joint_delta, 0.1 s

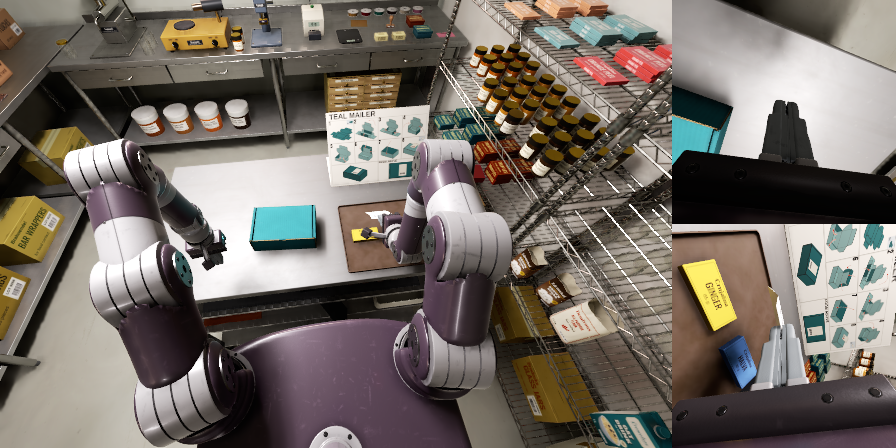R joints 11 43 38 109 -10 -67 89, 498 -234 171, 84 1 -55, 55 -2 84, 0. L joints 16 54 2 108 -1 15 -7, 439 298 140, 2 1 -100, -15 99 1, 1. Torso joints 917. Base. Head -8 56. Camera 13 -9 901, 55 -8 -83, -14 -99 0

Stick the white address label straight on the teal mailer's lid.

R362490484494631546526499 L451535484431507525369499 B500500500
